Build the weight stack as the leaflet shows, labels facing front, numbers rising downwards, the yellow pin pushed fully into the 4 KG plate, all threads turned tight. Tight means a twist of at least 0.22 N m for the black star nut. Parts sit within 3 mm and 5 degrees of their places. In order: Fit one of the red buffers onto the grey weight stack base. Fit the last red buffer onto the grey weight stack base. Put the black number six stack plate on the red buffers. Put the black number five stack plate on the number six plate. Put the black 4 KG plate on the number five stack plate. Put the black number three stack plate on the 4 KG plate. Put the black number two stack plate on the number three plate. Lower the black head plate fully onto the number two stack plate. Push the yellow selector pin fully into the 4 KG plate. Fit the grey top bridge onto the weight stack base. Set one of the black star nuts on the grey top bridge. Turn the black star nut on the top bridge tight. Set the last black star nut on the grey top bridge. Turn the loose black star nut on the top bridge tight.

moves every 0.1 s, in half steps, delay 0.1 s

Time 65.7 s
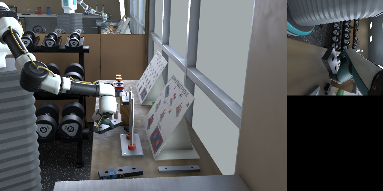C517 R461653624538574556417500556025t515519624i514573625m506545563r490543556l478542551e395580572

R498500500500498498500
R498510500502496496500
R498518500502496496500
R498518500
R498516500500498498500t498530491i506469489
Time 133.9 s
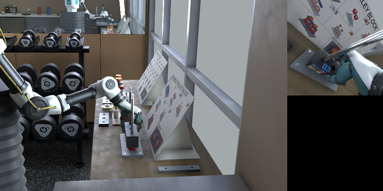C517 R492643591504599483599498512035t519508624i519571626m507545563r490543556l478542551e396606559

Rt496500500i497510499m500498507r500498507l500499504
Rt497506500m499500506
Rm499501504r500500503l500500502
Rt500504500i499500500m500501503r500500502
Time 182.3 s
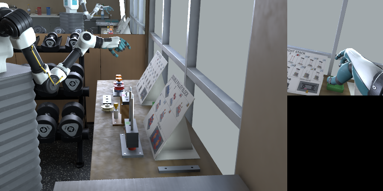C517 R472579721554570547582444491047t515505624i515590625m506543574r490540566l479539560e385607645

B529524537
B519515524
B509507511
hold
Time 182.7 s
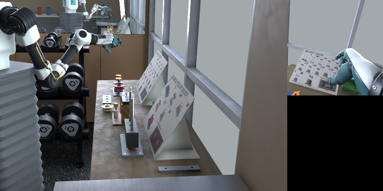C517 R460579746549570552582443498047t515505624i515590625m506543574r490540566l479539560e381607665

hold
hold
hold
hold
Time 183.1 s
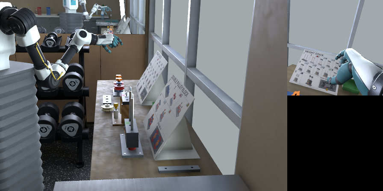C517 R461579744549569553583444498047t515505624i515590625m506543574r490540566l479539560e381607667

hold
hold
hold
hold
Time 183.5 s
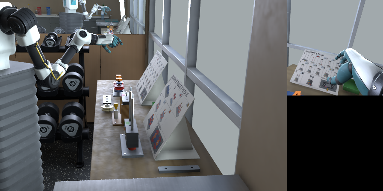C517 R461579746549570552583444498047t515505624i515590625m506543574r490540566l479539560e381607667

hold
R498518502492502504500
R498542504484504508500
R498568506476506512500
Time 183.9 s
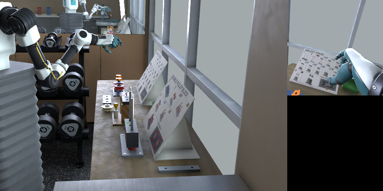C517 R461581745548572550583445499047t515505624i515590625m506543574r490540566l479539560e381607667

R496580506470506515500
R492590508468506519500
R488592510466508521500
R484592512468508523500
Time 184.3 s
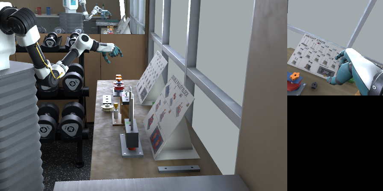C517 R460598746541585533589455505047t515505624i515590625m506543574r490540566l479539560e380606669

R480590516468506523500
R474588517469504525500
R472588519469504527500
R470582517471504527500
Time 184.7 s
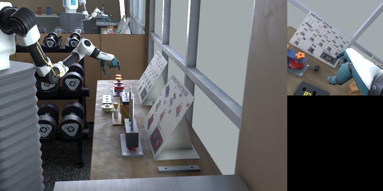C517 R456616749528595512595471510047t515505624i515590625m506543574r490540566l479539560e379603674

R468582517471504527500
R470582513471502525500
R474580509472500523500
R480570502478500520500
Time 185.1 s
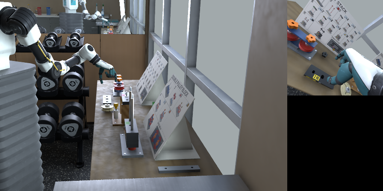C517 R450634751510599493599491511047t515505624i515590625m506543574r490540566l479539560e381598681

R486558498484500514500
R494534496
R496512498496500502500
hold
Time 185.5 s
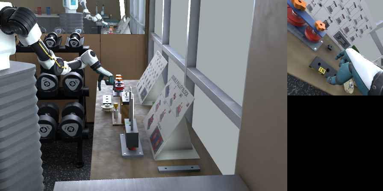C517 R448644751502598483599500512047t515505624i515590625m506543574r490540566l479539560e383594685

hold
hold
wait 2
R500520488
R502542480502500500500
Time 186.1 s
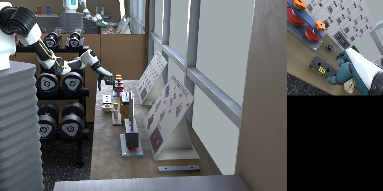C517 R448644751502598482599500512047t515505624i515590625m506543574r490540566l479539560e383594686

R502562476
R500560484
R498554488
R498540492
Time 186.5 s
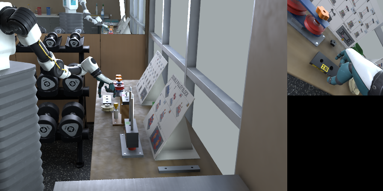C517 R448656747502599483599500512047t515505624i515590625m506543574r490540566l479539560e383596683

R498520496
hold
hold
Rt500505500i500496500
hold
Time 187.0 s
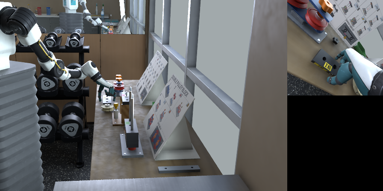C517 R448660747502599483599500512047t515505624i515590625m506543574r490540566l479539560e384596682

Rt500505500i500496500
Rt500504500i500495500
Rt500504500
Rt500504500i500495500
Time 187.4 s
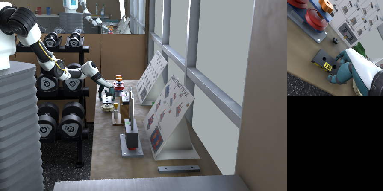C517 R448660747502599483599500512038t515511624i515583625m506543574r490540566l479539560e384596682

Ri500495500
Rt500503500i500495500
Rt500503500i500495500
Rt500504500i500494500
